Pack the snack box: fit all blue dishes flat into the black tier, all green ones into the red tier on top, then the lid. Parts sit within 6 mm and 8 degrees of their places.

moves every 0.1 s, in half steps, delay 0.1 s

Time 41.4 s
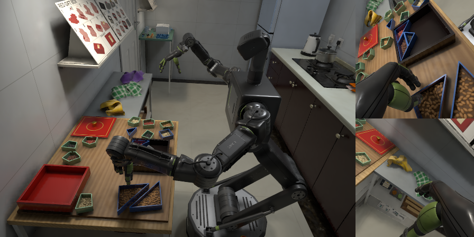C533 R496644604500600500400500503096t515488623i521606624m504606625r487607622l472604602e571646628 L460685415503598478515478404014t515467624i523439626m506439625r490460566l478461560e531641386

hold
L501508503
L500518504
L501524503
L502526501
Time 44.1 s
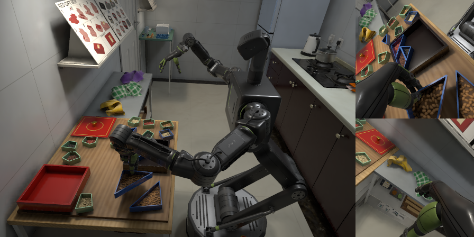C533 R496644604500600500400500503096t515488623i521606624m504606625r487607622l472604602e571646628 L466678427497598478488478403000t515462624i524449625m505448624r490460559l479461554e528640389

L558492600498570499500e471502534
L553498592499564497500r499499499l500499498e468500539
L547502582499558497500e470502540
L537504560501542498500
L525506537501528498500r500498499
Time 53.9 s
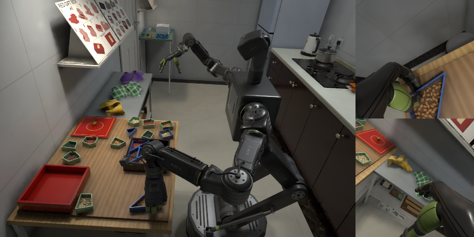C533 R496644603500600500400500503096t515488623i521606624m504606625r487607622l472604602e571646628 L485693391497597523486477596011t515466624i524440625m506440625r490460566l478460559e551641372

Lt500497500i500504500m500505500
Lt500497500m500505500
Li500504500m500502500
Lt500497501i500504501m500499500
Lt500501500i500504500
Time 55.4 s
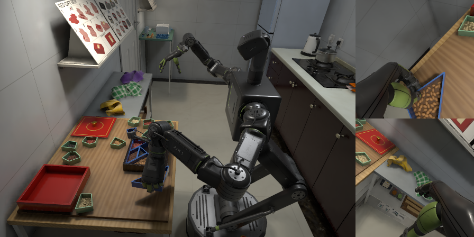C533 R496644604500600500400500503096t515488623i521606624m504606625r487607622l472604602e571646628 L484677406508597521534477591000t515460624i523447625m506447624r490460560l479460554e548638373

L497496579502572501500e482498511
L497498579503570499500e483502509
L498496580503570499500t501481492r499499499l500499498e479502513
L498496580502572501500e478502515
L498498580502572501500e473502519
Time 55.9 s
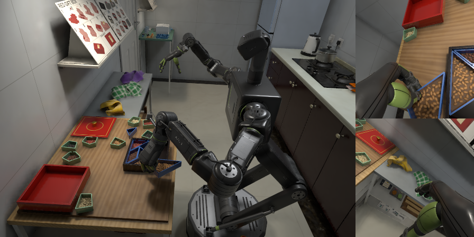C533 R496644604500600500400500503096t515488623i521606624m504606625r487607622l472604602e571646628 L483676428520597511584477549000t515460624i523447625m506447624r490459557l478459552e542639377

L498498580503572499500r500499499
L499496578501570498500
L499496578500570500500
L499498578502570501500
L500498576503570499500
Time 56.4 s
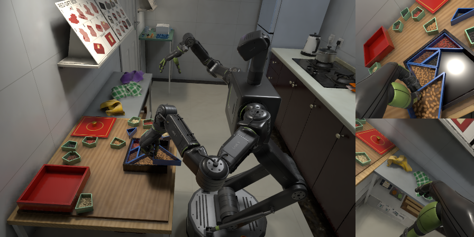C533 R496644604500600500400500503096t515488623i521606624m504606625r487607622l472604602e570646628 L482676450523597496596477484000t515460624i523447625m506447624r490458556l478458551e532640385

L500500576501570498500
L501500574500568500500
L500502560502554501500
L500504541502538501500
L502504520500522500500
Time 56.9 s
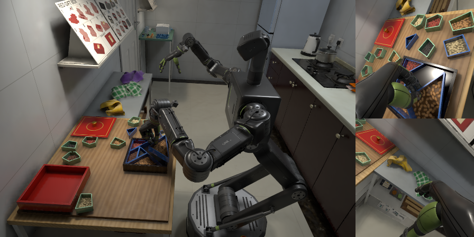C533 R496644604500600500400500503096t515488623i521606624m504606625r487607622l472604602e571646628 L481677469517597484571477433000t515460624i523447625m506447624r490458556l478458551e523643395

hold
hold
hold
hold
hold
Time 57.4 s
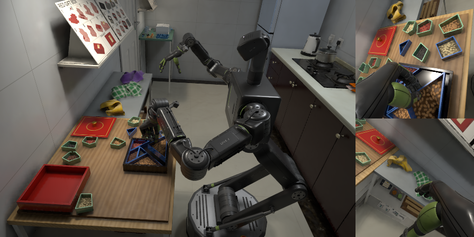C533 R496644604500600500400500503096t515488623i521606624m504606625r487607622l472604602e571646628 L481678471516597483567477429000t515460624i523447625m506447624r490458556l478458551e523643396

L500508500499502497500
L498516503499504495500
L501518503500504496500
L502516501e502504501
L503510499e501496498
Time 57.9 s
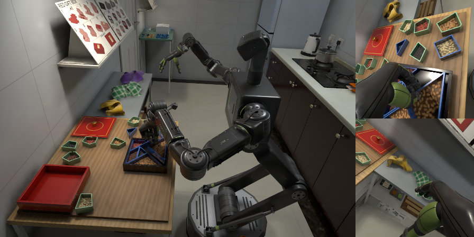C533 R496644604500600499400500503096t515488623i521606624m504606625r487607622l472604602e571646628 L481682472518597483564475427000t515460624i523447625m506447624r490458556l478458551e522645397

L503504499e500498500
L504504500
L504504500
L503508499
L503510499t500481492i499508497m499508496r500499499
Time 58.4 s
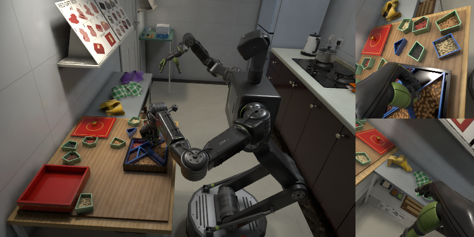C533 R496644604500600500400500503096t515488623i521606624m504606625r487607622l472604602e571646628 L481684472518597483564475427000t515460624i523447625m506447624r490458556l478458551e523645397

L503516499
L504522498
L503520495
L504514493
L504510493
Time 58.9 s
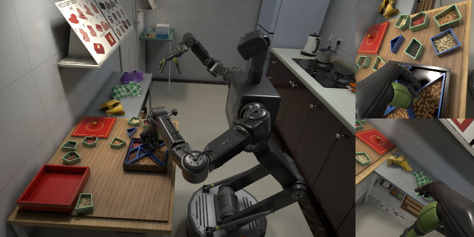C533 R496644604500600500400500503096t515488623i521606624m504606625r487607622l472604602e571646628 L482690471518597483564475428000t514460624i524447625m505447624r490457556l478458551e524648396

L505508496
hold
hold
L501498498
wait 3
Lt500490496i499504498m500504498
Lt499500500i500501500m500501500
L501496498t500502500i500498500m500498500
L502492497t500504500i500496500m500496500
L501476498t500503500i500495500m500495500
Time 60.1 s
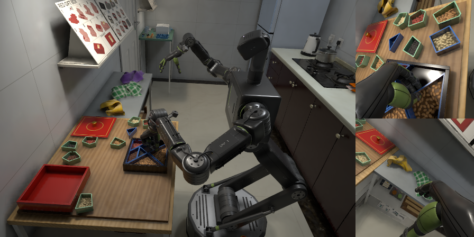C533 R496644604500600500400500503096t515488623i521606624m504606625r487607622l472604602e571646628 L482691471518597483564475428002t514463624i524445625m505446625r490457556l478458551e524648396

L497460505500502500500t500503500
L480456523503506502500i500497500m500497500r500502504l500502504
L461460544508510507500t501502500i500498500m501497500r500501503l500501503
L446472562509512508500r500502507l501502506
L436482572510514510500i500499501r500501504l501500503
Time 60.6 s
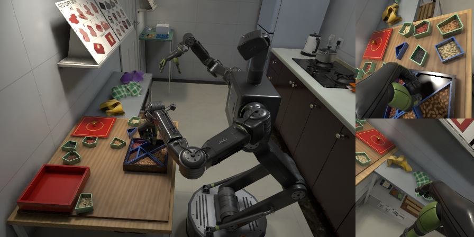C533 R496644604500600500400500503096t515488623i521606624m504606625r487607622l472604602e571646628 L476681478514598485561480423012t514467624i524440625m506440625r490459559l478460554e518645404

L430492578512516511500l500500503
L429496579513516510500r500500502l500500502
L429498579513516510500r500500502
L429502579515516511500r500500502
L437506570513514510500r500500502l500500501
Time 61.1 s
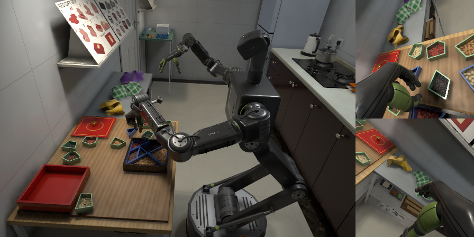C533 R496644604500600500400500503096t515488623i521606624m504606625r487607622l472604602e571646628 L455680500505600495550493413013t515467624i524439626m506439625r490460564l478460558e509646427

L446510559511512509500r500500502
L461516540508508507500
L478518522504504505500l501501501
L492512507502502504500
hold
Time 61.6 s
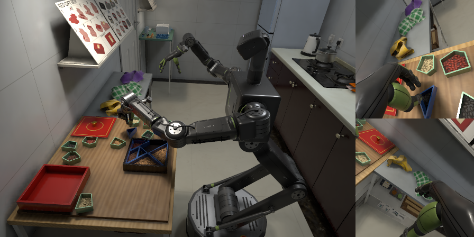C533 R496644604500600500400500503096t515488623i521606624m504606625r487607622l472604602e571646628 L444684513500600501543501409013t515467624i524439626m506439625r490460566l479461559e508646441

hold
hold
L500508500502500501500
L499518502
L502524501502498501500e502508501
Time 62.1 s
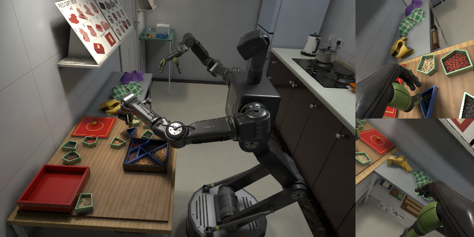C533 R496644604500600500400500503096t515488623i521606624m504606625r487607622l472604602e571646628 L443686513499600502542502409013t515467624i524439626m506439625r490460566l479461560e508648441

L503526499
L502522497
L503516499
L503508499
hold
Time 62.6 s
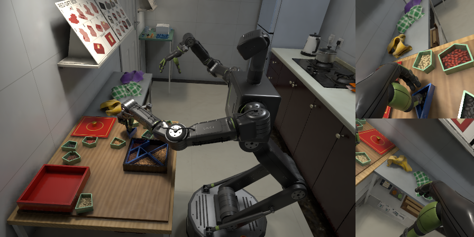C533 R496644604500600500400500503096t515488623i521606624m504606625r487607622l472604602e571646628 L443692514499600503543503410013t515467624i524439626m506439625r490460566l479461560e509650441

hold
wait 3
L502496497
hold
hold
hold
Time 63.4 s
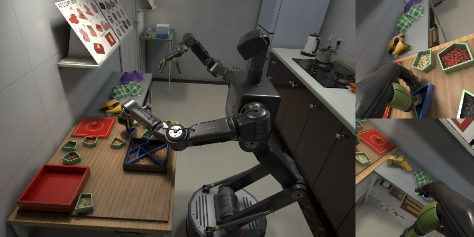C533 R496644604500600500400500503096t515488623i521606624m504606625r487607622l472604602e571646628 L443692513499600503543503410013t515467624i524439626m506439625r490460566l479461560e509650440

Lt500496501i500506500m500504501
L503500499
Lt500496500i500507499m500504500
Lt500494500i500506500m500506500
Lt500494500m500506500
Lt500498500i499501500m500505500
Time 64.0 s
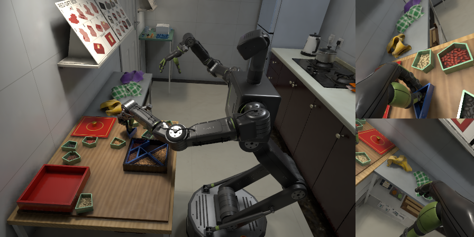C533 R496644604500600500400500503096t515488623i521606624m504606625r487607622l472604602e571646628 L443693513499600503543503410000t515462625i525447627m506446626r490460566l479461560e509650440

Lt501496498i498504498m500501499
L502494497t501490496i498506497m500503497r500500498l500499498
L503472495500498500500t502483493i499506497m499504496r500500497l501500497
L507446492500492500500i499504498m499506497
L521436480500472500500i499503498r500500497l501500497
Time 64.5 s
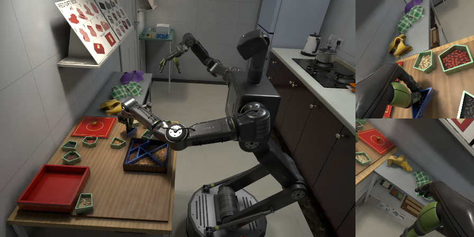C533 R496644604500600500400500503096t515488623i521606624m504606625r487607622l472604602e571646628 L444687513499600503545503411000t514462624i523451625m506446625r490460564l479461557e508648439

L537440463500450500500m500506497r500500497
L550456453500434500500t504484495l500500498
L555472448500426500500r500500497l500500498
L555486448500424500500e510492455
L555494448500422500500r500499497l500499498e507494472
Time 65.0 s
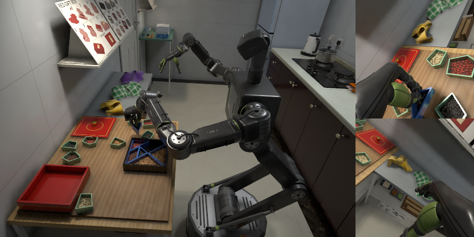C533 R496644604500600500400500503096t515488623i521606624m504606625r487607622l472604602e571646628 L457677501497600502588503453000t514462625i523451625m506447625r490460560l479461554e511645420

L557496449499422497500e503498486
L557498449499422497500e500502500
L555500448498422499500i500503498r499499498l500499499e497504514
L555500448498424499500e493484512
L558500448499424497500e490454510
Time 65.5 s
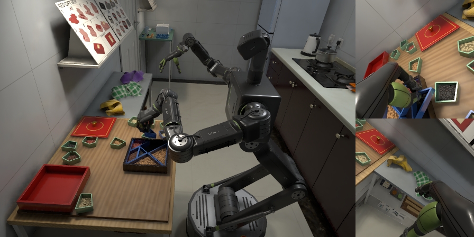C533 R496644604500600500400500503096t515488623i521606624m504606625r487607622l472604602e571646628 L472677487497600501597503523000t514462625i524451625m506447625r490459557l479459552e511644419

L556500447498424496500t503484494i499502499r500499499l500499499e490446510
L546504455497436498500e491444511
L533506466497450498500e492442509
L519504479499470497500e494462506
L508500491499490497500e499484506
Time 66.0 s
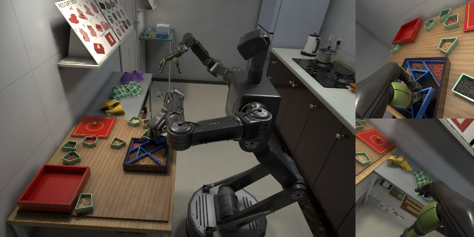C533 R496644604500600500400500503096t515488623i521606624m504606625r487607622l472604602e571646628 L482678477498600499572502569000t514462625i523451625m506446625r490458556l478458551e510630420

hold
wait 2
L503498499
hold
L503500502
hold
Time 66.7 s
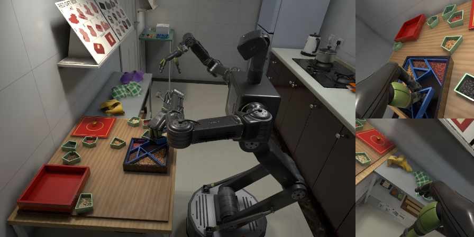C533 R496644604500600500400500503096t515488623i521606624m504606625r487607622l472604602e571646628 L482678477499600498572502569000t514462625i523451625m506446625r490458556l478458551e510630420

hold
hold
L501500498505490503500t504484494r500499500e500490500
L503502499510480506500e499486506
L503504499512476507500e500480504
